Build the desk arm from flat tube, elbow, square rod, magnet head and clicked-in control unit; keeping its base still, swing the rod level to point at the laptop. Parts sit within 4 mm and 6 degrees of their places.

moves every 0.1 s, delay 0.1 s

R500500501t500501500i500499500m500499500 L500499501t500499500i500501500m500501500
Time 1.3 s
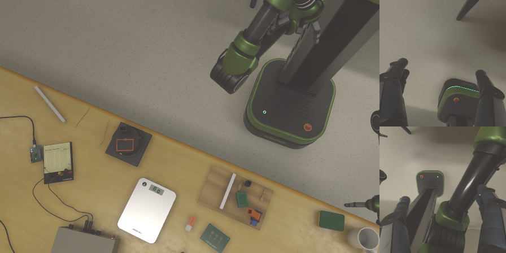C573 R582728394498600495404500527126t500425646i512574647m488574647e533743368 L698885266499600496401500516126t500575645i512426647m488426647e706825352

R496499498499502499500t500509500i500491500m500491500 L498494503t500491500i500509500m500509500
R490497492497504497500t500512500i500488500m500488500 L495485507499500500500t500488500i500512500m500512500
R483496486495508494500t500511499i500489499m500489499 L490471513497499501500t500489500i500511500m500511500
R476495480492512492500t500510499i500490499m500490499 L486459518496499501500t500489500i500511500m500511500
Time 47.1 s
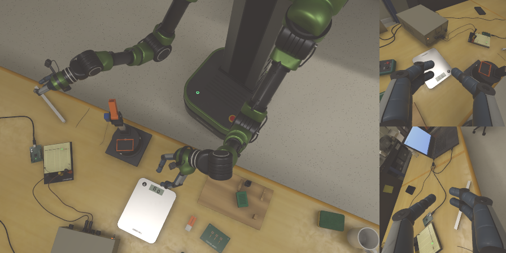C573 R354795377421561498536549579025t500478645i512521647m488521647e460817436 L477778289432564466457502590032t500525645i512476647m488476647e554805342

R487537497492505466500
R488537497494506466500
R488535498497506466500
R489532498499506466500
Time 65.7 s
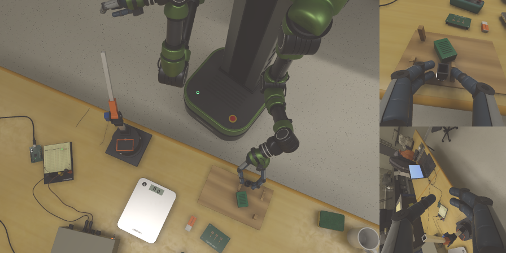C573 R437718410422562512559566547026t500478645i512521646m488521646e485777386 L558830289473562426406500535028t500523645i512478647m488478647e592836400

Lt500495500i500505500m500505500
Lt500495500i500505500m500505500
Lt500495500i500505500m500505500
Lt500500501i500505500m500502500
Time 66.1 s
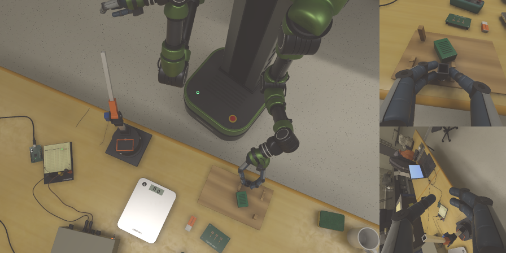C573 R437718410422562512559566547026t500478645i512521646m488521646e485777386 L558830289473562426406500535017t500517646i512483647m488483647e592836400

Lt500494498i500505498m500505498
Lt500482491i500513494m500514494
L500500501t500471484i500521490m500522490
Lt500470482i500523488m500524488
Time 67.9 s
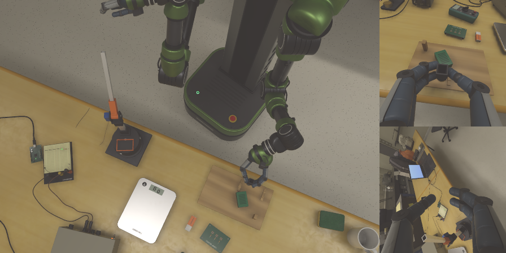C573 R437718410422562512559566547026t500478645i512521646m488521646e485777386 L558818289473562426406500535013t500514644i512485646m488485646e591836393

hold
L495493505496503500500
L488487509493506499500
L480480514488511498500
L474475517485514497500
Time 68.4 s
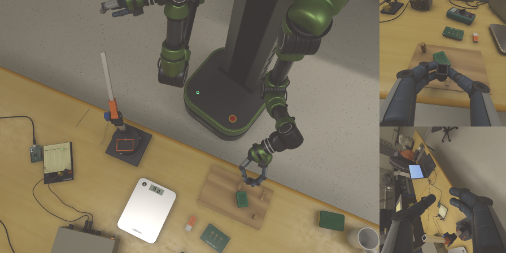C573 R437718410422562512559566547026t500478645i512521646m488521646e485777386 L555815291470558424408503539013t500514644i512485646m488485646e591836394

L471472518482517497500
L470472518481517497500
L471473517481518497500
L471474516481517498500
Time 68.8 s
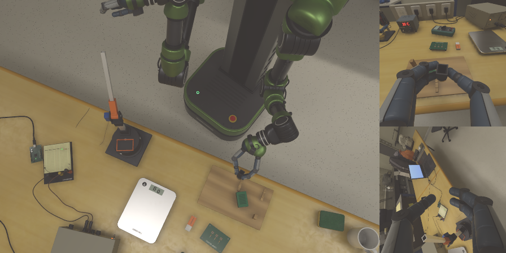C573 R437718410422562512559566547026t500478645i512521646m488521646e485777386 L546807296458545421416515553012t500514644i512485646m488485646e591836395

L472474515481517499500
L472474515480517499500
L473474514480517499500
L473474514480517500500t500474486m500526487
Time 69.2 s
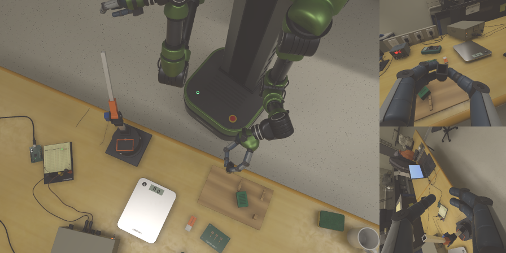C573 R437718410422562512559566547026t500478645i512521646m488521646e485777386 L534796302440524424431533564012t500514644i512485646m488485646e590836394

L474475513480517501500
L475475513480516501500
L475475512480516501500
L475475512480516502500
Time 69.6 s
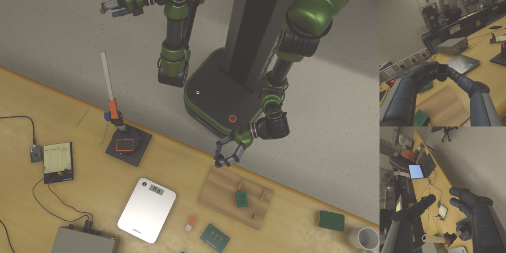C573 R437718410422562512559566547026t500478645i512521646m488521646e485777386 L525787306427508432443547567012t500514644i512485646m488485646e590835391

L475475512479516503500
L475475513479515503500
L475475513479515503500
L476475512479515504500
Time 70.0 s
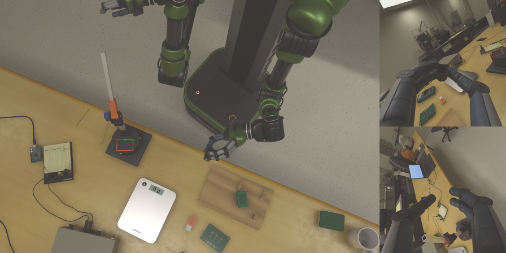C573 R437718410422562512559566547026t500478645i512521646m488521646e485777386 L516778310415490448454563563012t500514644i512485646m488485646e587835386

L477475512480515505500
L477476512480515505500
L477475512479515505500
L477475512479515506500
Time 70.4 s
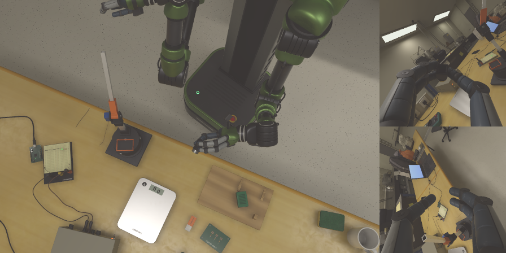C573 R437718410422562512559566547026t500478645i512521646m488521646e485777386 L506768315408473472462577551012t500514644i512485646m488485646e583832376

L476475513479514507500
L476475514480514507500
L476475514480513508500
L477475514480513508500
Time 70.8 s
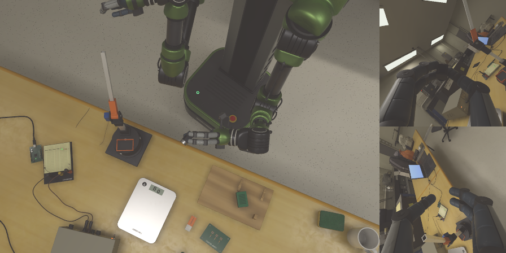C573 R437718410422562512559566547026t500478645i512521646m488521646e485777386 L498760320408462494463585538012t500514644i512485646m488485646e579830369

L477475514480513509500t500474487i500526487
L476474515480513509500
L476475515480513510500
L476475516480513510500
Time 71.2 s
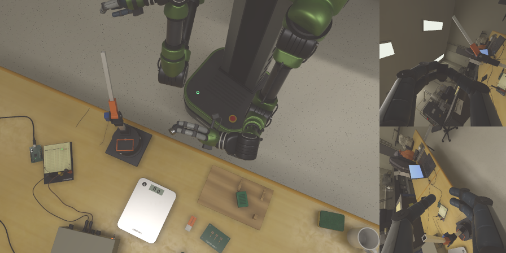C573 R437718410422562512559566547026t500478645i512521646m488521646e485777386 L488750326414454523458588521013t500515644i512485646m488485646e569823359

L476476517480513511500
L476476517481512512500
L476476518481512512500
L475475519481511513500
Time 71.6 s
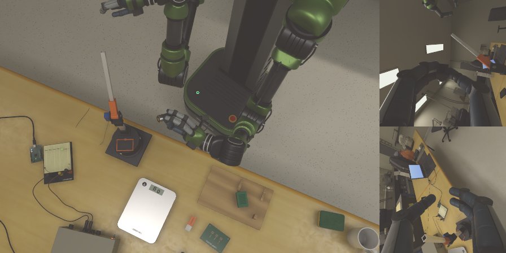C573 R437718410422562512559566547026t500478645i512521646m488521646e485777386 L480741332427451548448585507013t500515644i512485646m488485646e560816352

L475475520482511513500
L475476521482511513500
L475477522482511514500
L474477523483510515500
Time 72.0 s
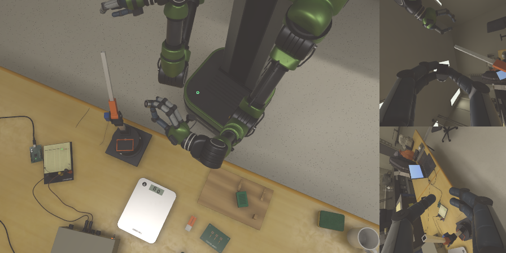C573 R437718410422562512559566547026t500478645i512521646m488521646e485777386 L471733339444454569435576497013t500515644i512485646m488485646e549806347

L473478524483510515500
L473478525483510515500
L473478526483510516500
L472479528484510517500
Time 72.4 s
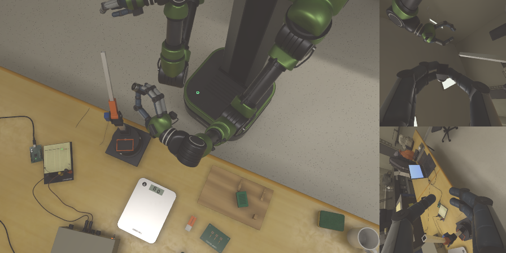C573 R437718410422562512559566547026t500478645i512521646m488521646e485777385 L463726347460461583422562492013t500515644i512485646m488485646e540798346

L472480530484509517500
L471481532484509518500
L470482534485509518500
L470484536485509519500
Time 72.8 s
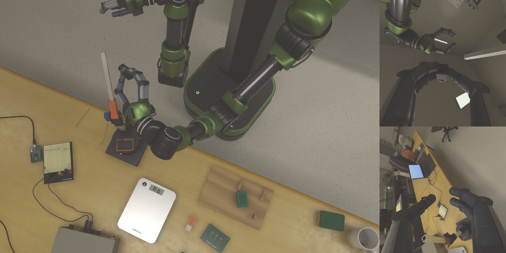C573 R437718410422562512559566547026t500478645i512521646m488521646e485777385 L452719357479472594410542492013t500515644i512485646m488485646e528786347

L469487539486508519500
L468489540486508520500
L470493540488507518500
L473496536490506517500
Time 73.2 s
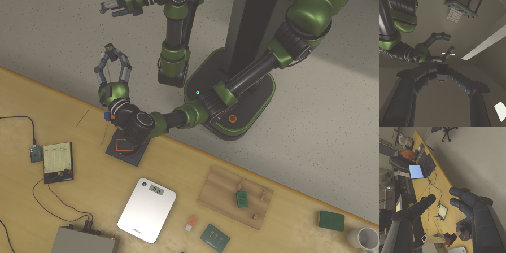C573 R437718410422562512559566547026t500478645i512521646m488521646e485777385 L440714372497489599401515499013t500515644i512485646m488485646e515770354

L481500527493504512500
L488502516495502508500
L495507504
L499509497
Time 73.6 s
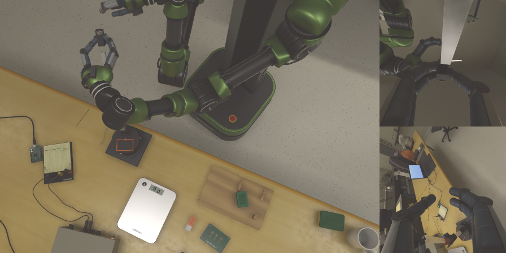C573 R437718410422562512559566547026t500478645i512521646m488521646e485777385 L433714381503497600400501503013t500515644i512485646m488485646e511766358

L501508495
L502503497500500500500
hold
hold
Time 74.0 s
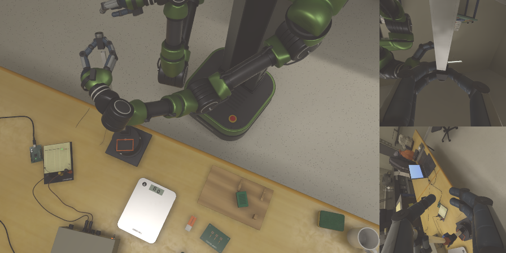C573 R437718410422562512559565547026t500478645i512521646m488521646e485777385 L432717380503498600400500503013t500515644i512485646m488485646e512767358

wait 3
L502500501
L503500501
hold
hold
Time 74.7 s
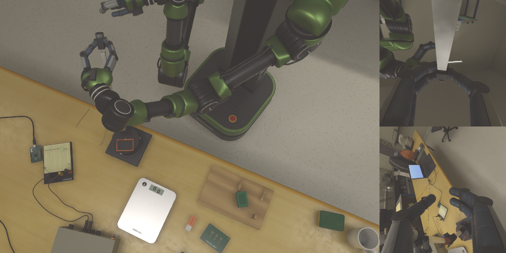C573 R437718410422562512559566547026t500478645i512521646m488521646e485777385 L433717380503498600400500503013t500515644i512485646m488485646e512767358

hold
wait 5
L501501500
L501503498
L501503498500499500500
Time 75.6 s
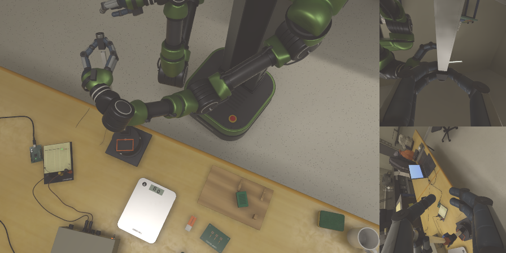C573 R437718410422562512559566547026t500478645i512521646m488521646e485777385 L433718380503498600400500503013t500515644i512485646m488485646e512767358

L502503498
L502502498
L501502498t500475487i500526486
L501501498
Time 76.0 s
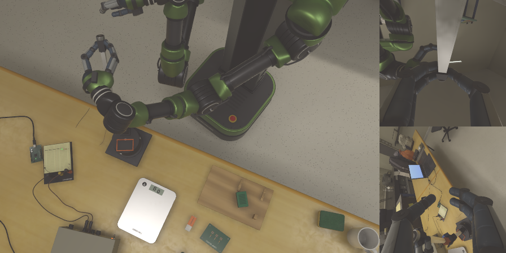C573 R437718410422562512559566547026t500478645i512521646m488521646e485777385 L433719378502498600400500502013t500515644i512485646m488485646e512768357

L501501498
L502502498
L502502499
hold
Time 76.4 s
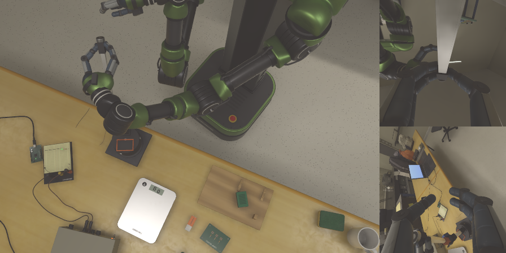C573 R437718410422562512559566547026t500478645i512521646m488521646e485777385 L433720377502498600400500502013t500515644i512485646m488485646e512768357

hold
hold
L501504498
L501508494
L502511491
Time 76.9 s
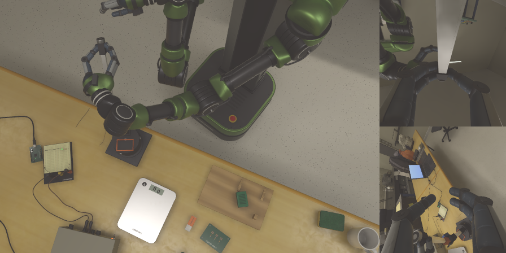C573 R437718410422562512559566547026t500478645i512521646m488521646e485777385 L433721377503498600400500503013t500515644i512485646m488485646e513769357

L502511491
L502511493
L501510494
L501506496
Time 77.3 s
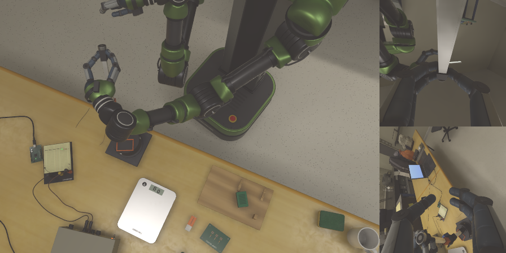C573 R437718410422562512559566547026t500478645i512521646m488521646e485777385 L433725374503498600400500503013t500515644i512485646m488485646e514770355

hold
hold
Lt500480492i500520491m500520491
Lt500493498i500507498m500507498
Lt500501500i500499500m500499500
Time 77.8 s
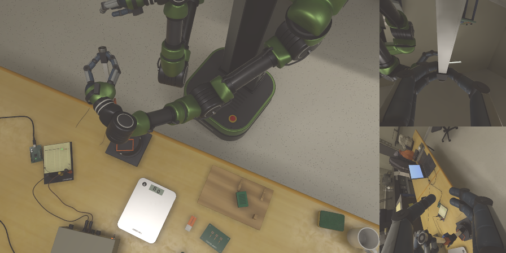C573 R437718410422562512559566547026t500478645i512521646m488521646e485777386 L433726373503498600400500503013t500515645i512485646m488485646e514770355

L501500500t500502499i500498500m500498500
Lt500502499i500497499m500497499
Lt500503500i500497500m500497500
Li500497500m500497500
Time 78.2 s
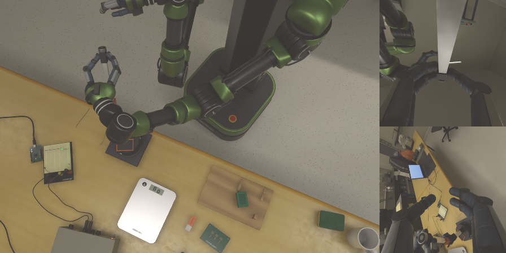C573 R437718410422562512559565547026t500478645i512521646m488521646e485777385 L433727373502498600400500502018t500518644i512483646m488483646e514770355

Lm500497500
Lt500502500i500498500
Lt500502500i500498500m500498500
Lt500502501
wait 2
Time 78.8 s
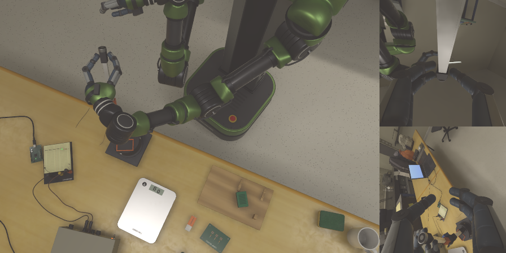C573 R437718410422562512559566547026t500478645i512521646m488521646e485776385 L433726373503498600400500503027t500522645i512478646m488478646e514770355

L501500490t500504500i500496500m500496500
L502500479t500505500
L504502472t500512500i500488500m500488500
L509504473498498500500t500519500i500481500m500481500
L519511473495495499500t500517500i500482500m500482500
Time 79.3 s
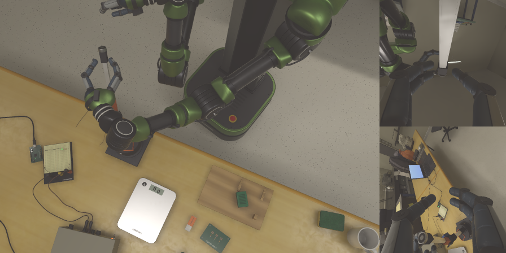C573 R437718410422562512559566547026t500478645i512521646m488521646e485777385 L433727365502498600400500503044t500531646i512470646m488470646e516766351

L531517472491492498500m500489500
L541523469489490496500i500495500
L546526467488488495500
L547527466487487495500
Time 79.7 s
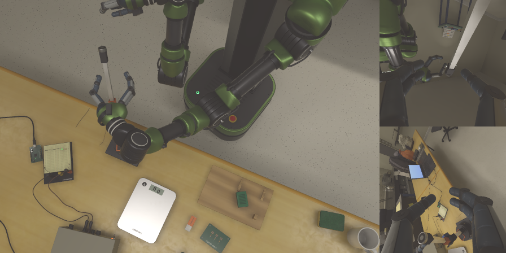C573 R437718410422562512559565547026t500478645i512521646m488521646e485776385 L442733356494507600400502494072t500545646i512456646m488457646e522774346

L547528467486487495500
L545527467486487494500
L544528468487486493500
L544528468487486492500
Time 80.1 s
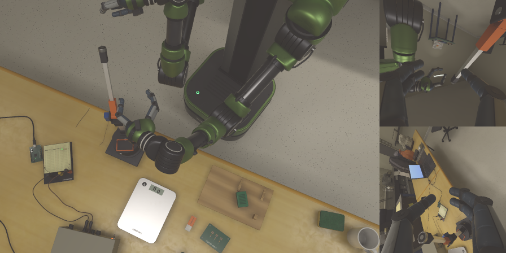C573 R437718410422562512559566547026t500478645i512521646m488521646e485776385 L458743343478524595403506476072t500545646i512456647m488456646e533786341

L544528468486485492500
L544528468486485491500
L543529469487484491500
L542529469487484491500
